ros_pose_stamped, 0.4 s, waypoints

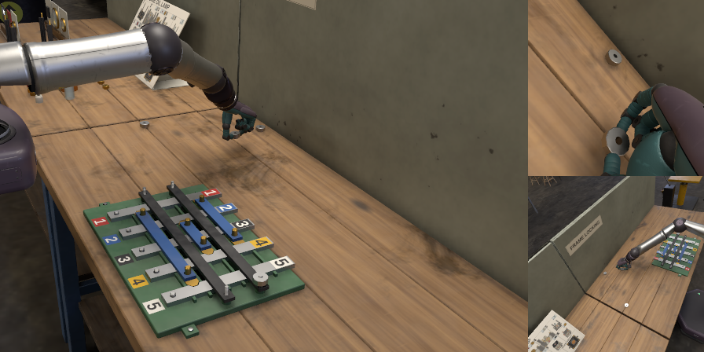R 746 252 33, 1 0 -100, 95 30 1, 14, tips 17 27 107, 17 65 108, 6 45 63, -10 42 56, -22 41 51. Base. Camera -12 -1109 702, 48 75 -45, 86 -51 5
pose: {position: {x: 0.7465, y: 0.2517, z: 0.0326}, orientation: {x: 0.590, y: 0.807, z: 0.003, w: 0.004}}
gripper: {position: 0.0135}
thumb: {thumb_x: 0.0169, thumb_y: 0.0268, thumb_z: 0.1066}
index: {index_x: 0.0174, index_y: 0.0654, index_z: 0.1081}
middle: {middle_x: 0.0062, middle_y: 0.0452, middle_z: 0.0630}
ring: {ring_x: -0.0100, ring_y: 0.0424, ring_z: 0.0559}
little: {little_x: -0.0218, little_y: 0.0414, little_z: 0.0510}
base: {forward: 0.0000, left: 0.0000, turn_left: 0.000}

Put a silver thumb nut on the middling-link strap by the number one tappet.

pose: {position: {x: 0.6346, y: 0.1847, z: 0.0653}, orientation: {x: 0.504, y: 0.864, z: 0.003, w: 0.000}}
gripper: {position: 0.0000}
thumb: {thumb_x: 0.0169, thumb_y: 0.0314, thumb_z: 0.1044}
index: {index_x: 0.0186, index_y: 0.0580, index_z: 0.1048}
middle: {middle_x: 0.0063, middle_y: 0.0456, middle_z: 0.0625}
ring: {ring_x: -0.0106, ring_y: 0.0434, ring_z: 0.0555}
little: {little_x: -0.0214, little_y: 0.0413, little_z: 0.0510}
base: {forward: -0.0001, left: -0.0001, turn_left: 0.000}
